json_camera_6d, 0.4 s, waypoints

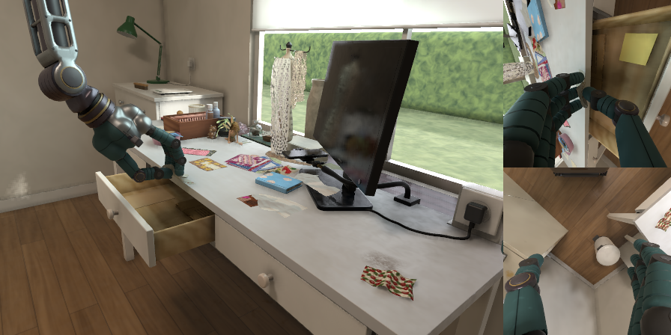R 267 106 204, -3 94 33, 15 -33 93, 202, tips 0 -119 232, 37 116 235, 0 116 235, -37 116 235. L -244 9 996, 51 58 63, -61 76 -21, 0, tips 0 4 229, 37 -18 233, 0 -25 234, -37 -22 233. Camera 1145, 3 -94 -34
{"right": {"position": [0.267, 0.106, 0.204], "rotation": [-0.989, -0.076, 0.129, 0.147, -0.327, 0.934], "gripper": 0.202, "thumb": [0.000, -0.119, 0.232], "index": [0.037, 0.116, 0.235], "middle": [0.000, 0.116, 0.235], "ring": [-0.037, 0.116, 0.235]}, "left": {"position": [-0.244, 0.009, 0.996], "rotation": [0.604, 0.280, -0.746, -0.611, 0.764, -0.207], "gripper": 0.000, "thumb": [0.000, 0.004, 0.229], "index": [0.037, -0.018, 0.233], "middle": [0.000, -0.025, 0.234], "ring": [-0.037, -0.022, 0.233]}}

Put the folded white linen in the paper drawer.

{"right": {"position": [0.267, 0.106, 0.204], "rotation": [-0.989, -0.075, 0.130, 0.148, -0.328, 0.933], "gripper": 0.202, "thumb": [0.000, -0.119, 0.232], "index": [0.037, 0.116, 0.235], "middle": [0.000, 0.116, 0.235], "ring": [-0.037, 0.116, 0.235]}, "left": {"position": [-0.271, 0.013, 1.017], "rotation": [0.897, 0.156, -0.413, -0.344, 0.835, -0.431], "gripper": 0.000, "thumb": [0.000, 0.002, 0.228], "index": [0.037, -0.019, 0.233], "middle": [0.000, -0.022, 0.233], "ring": [-0.037, -0.022, 0.233]}}
